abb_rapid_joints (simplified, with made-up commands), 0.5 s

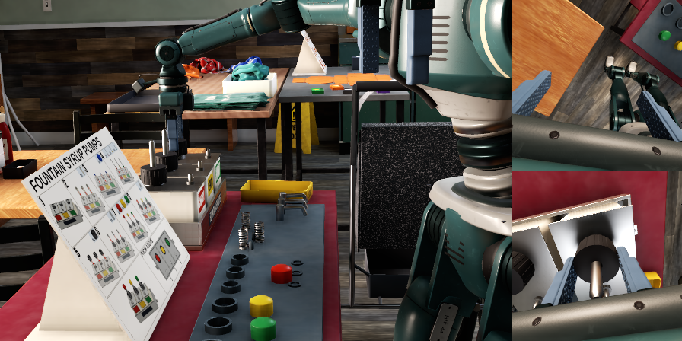R joints 95 75 -119 53 106 -72 -6, 396 -664 150, 0 0 -100, -34 -94 0, 50. L joints -3 114 25 120 121 -95 38, 321 341 409, 0 0 -100, 0 -100 0, 110. Torso joints 479. Base. Camera 679 1116 499, -25 -94 -23, -96 26 -3
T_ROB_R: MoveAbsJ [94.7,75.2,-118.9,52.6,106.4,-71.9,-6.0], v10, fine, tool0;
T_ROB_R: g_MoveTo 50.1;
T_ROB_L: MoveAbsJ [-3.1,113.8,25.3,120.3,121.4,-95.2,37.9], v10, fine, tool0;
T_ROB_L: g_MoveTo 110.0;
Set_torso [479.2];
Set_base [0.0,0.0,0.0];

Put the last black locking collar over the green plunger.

T_ROB_R: MoveAbsJ [92.9,74.7,-118.1,51.8,107.1,-70.9,55.1], v20, fine, tool0;
T_ROB_R: g_MoveTo 40.7;
T_ROB_L: MoveAbsJ [-3.5,113.8,25.2,120.7,121.1,-94.7,38.1], v10, fine, tool0;
Set_torso [482.6];
Set_base [-0.2,-0.1,0.0];
